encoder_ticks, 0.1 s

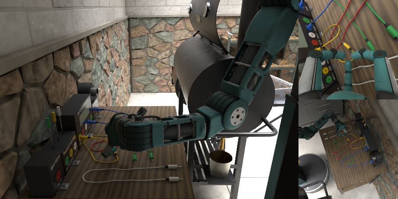R joints -21 22 74 -76 -92 -96, 545 -29 931, 20 -55 -81, -28 76 -59, 17, tips 0 -17 136, 14 8 136, -14 8 136. Torso joints 751. Base. Camera 493 626 1354, -8 -93 -37, -100 9 -2
1810,2304,2886,1181,997,959,17,0,-17,136,14,8,136,-14,8,136,751,0,0,2048

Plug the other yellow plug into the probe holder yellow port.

1837,2322,2823,1194,1007,1004,17,0,-17,136,15,9,136,-14,8,136,751,0,0,2048
